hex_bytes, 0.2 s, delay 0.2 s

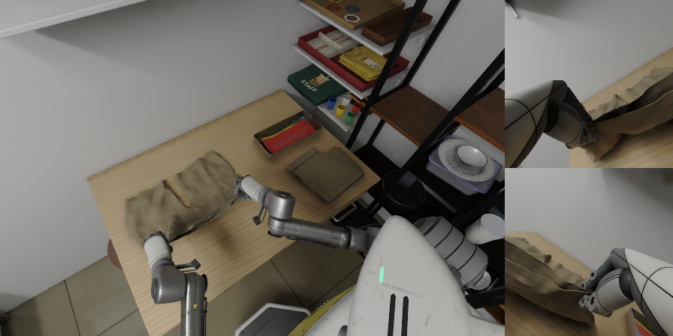R -37 906 493, -33 91 25, -59 -40 70, 0, tips 17 40 135, 28 51 135, 8 54 137, -11 51 131. L -288 906 300, -15 91 38, 53 40 -75, 0, tips 17 -39 135, 19 -55 135, 8 -52 136, -12 -51 132. Base. Camera 1087, 1 83 56, 100 -2 0

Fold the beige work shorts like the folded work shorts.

7FB7518507DD7E9805FEC8008008008008008008008008008008008007FD8B885581A7E77ECFFF800800800800800800800800800800800800800800800
